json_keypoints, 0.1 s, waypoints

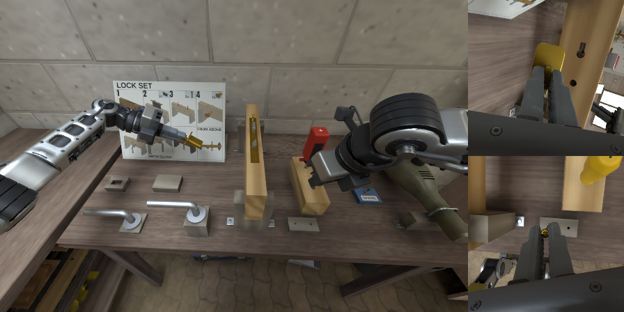R 379 -177 1022, 33 9 -94, 27 -96 0, 8. L 575 190 986, 14 -86 -48, -6 -50 87, 7. Base. Head 2 44. Camera 122 3 1342, 72 2 -69, 3 -100 0
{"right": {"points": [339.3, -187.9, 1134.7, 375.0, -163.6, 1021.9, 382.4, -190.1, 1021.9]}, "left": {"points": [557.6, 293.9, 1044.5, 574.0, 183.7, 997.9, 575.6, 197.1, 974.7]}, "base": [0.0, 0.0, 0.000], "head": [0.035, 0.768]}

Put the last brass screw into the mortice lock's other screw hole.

{"right": {"points": [369.4, -135.2, 1188.6, 403.6, -110.8, 1075.8, 411.1, -129.4, 1075.8]}, "left": {"points": [556.2, 294.2, 1044.5, 573.9, 185.8, 995.2, 575.1, 195.7, 977.8]}, "base": [0.2, -0.1, 0.000], "head": [0.029, 0.765]}
